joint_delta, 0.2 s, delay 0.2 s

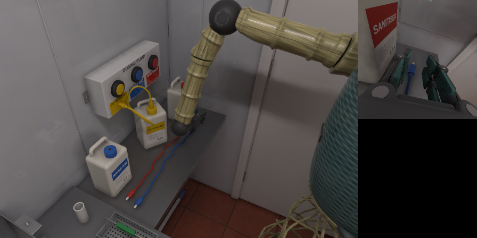R joints 104 -1 13 93 -85 -81 -10, 703 -308 71, 1 -93 -38, -100 -1 0, 34. Torso joints 717. Camera 292 674 898, 37 -69 -63, -88 -48 0

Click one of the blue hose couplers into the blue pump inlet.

R472506495477493504505501
